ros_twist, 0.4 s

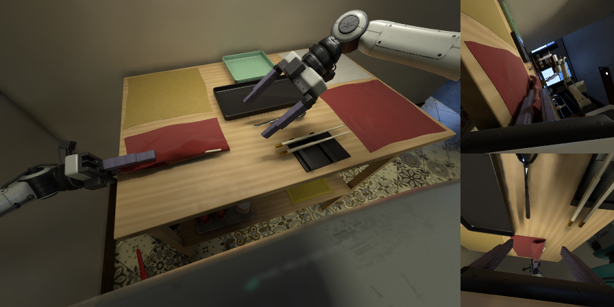R 473 -203 84, 1 71 -71, -100 0 -1, 126. L 456 98 34, 0 -100 0, -27 0 96, 15. Base. Head -17 54. Camera 140 -21 423, 56 -17 -81, -30 -96 0

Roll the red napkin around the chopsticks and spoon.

right_twist: {linear: {x: 0.000, y: 0.000, z: 0.000}, angular: {x: 0.00, y: 0.00, z: 0.00}}
right_gripper: {position: 0.126}
left_twist: {linear: {x: 0.012, y: 0.000, z: -0.007}, angular: {x: 0.00, y: 0.61, z: 0.00}}
left_gripper: {position: 0.012}
cmd_vel: {linear: {x: 0.000, y: 0.000}, angular: {z: 0.000}}
head: {pan: 0.00, tilt: 0.00}
